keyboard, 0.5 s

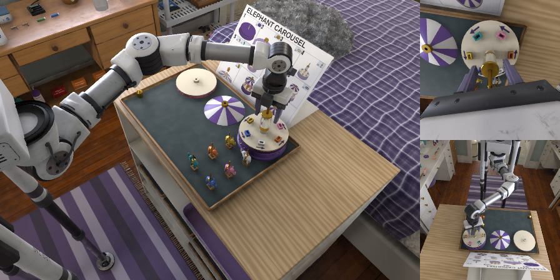R 185 716 666, 0 100 0, 84 0 -54, 56. Base. Camera 858, 0 79 62, 100 0 0

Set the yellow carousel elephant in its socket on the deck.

> d1 r13 w1 x1
